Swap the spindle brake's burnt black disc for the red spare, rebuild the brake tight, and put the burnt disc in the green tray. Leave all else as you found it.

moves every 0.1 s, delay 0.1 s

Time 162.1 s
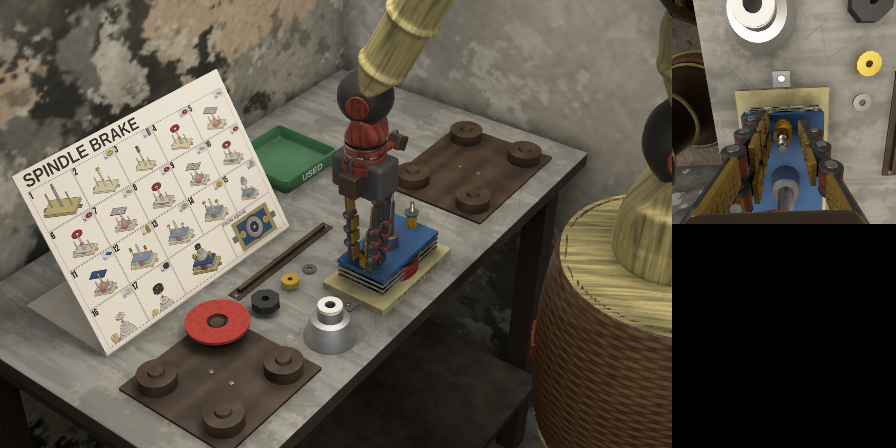C536 R511749576501600500420500560029e564591558

R501498500500500500480
hold
hold
hold
hold
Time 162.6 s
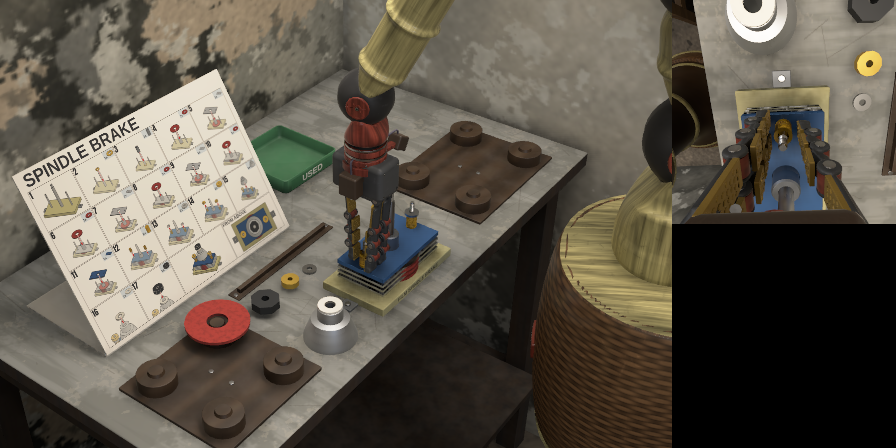C536 R511749576501600500420500560024e564591557

hold
hold
hold
R501499500500500500493
hold
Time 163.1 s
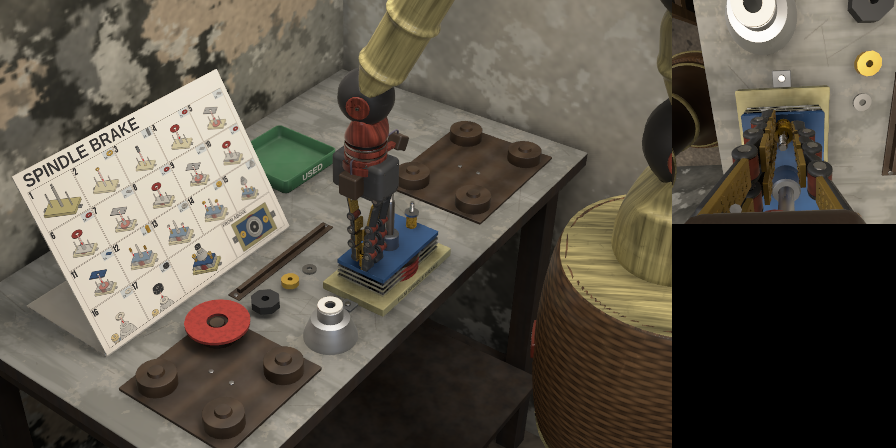C536 R511749576501600500420500560015e564591557

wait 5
R501493500
R501487500
R501477500
R501471501
R500471502
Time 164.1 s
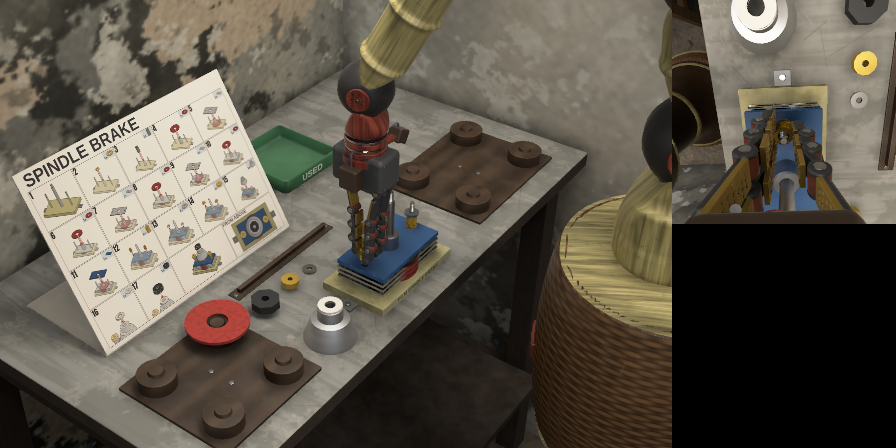C536 R511743576500600500420500560015e570587556

R499477504
R492488513
R487500523
R481510533
R478516539
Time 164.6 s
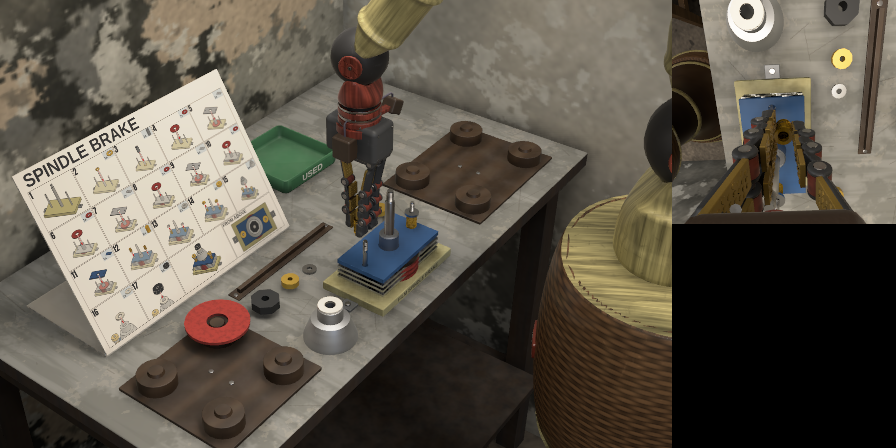C536 R508736581501600500420501560015e570586557

R479522538
R483528532
R488533523
R493536514
R497533507
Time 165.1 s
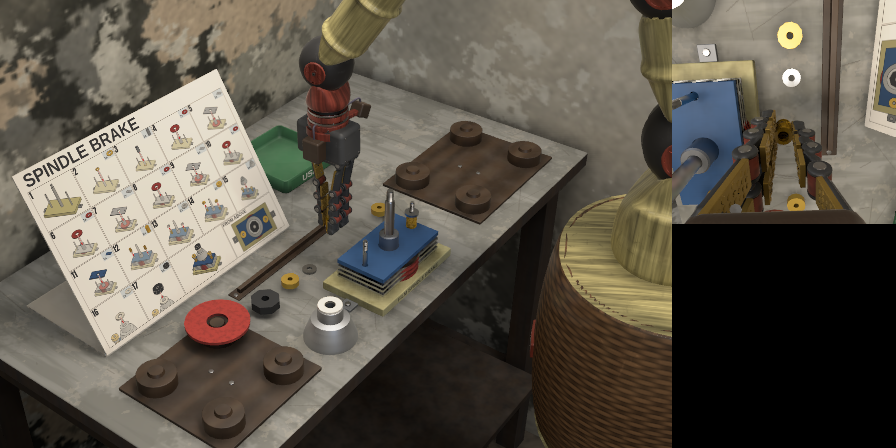C536 R497750598502600499420502560015e556598569

R500528502
R502519499
R501511498
R500503499
hold
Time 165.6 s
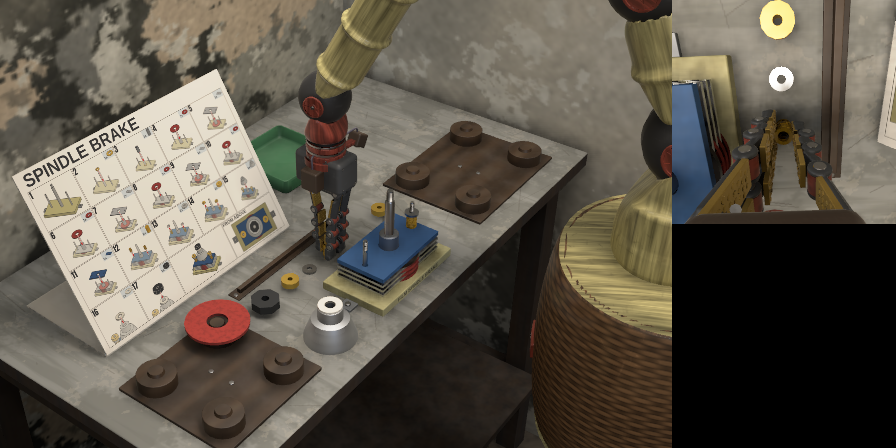C536 R496763600501600500420501560015e549607573

hold
R501499499500500500514
hold
hold
hold
hold
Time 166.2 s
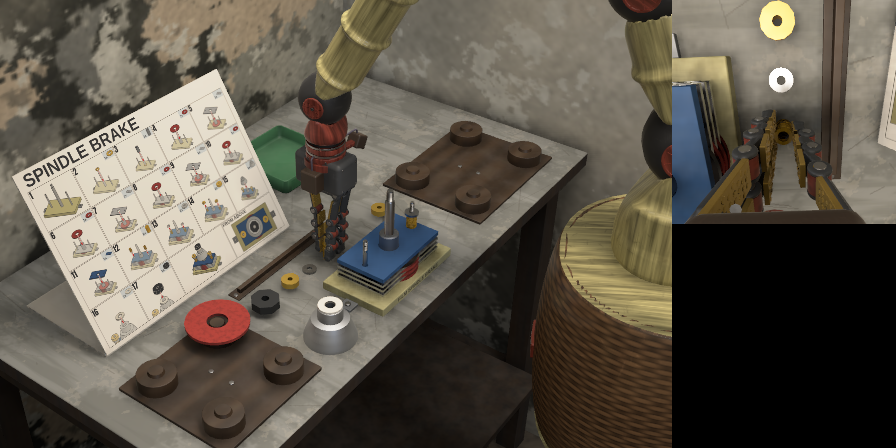C536 R496763600501600500420501560017e549607573

hold
R501498500
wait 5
R501498499
hold
hold
hold
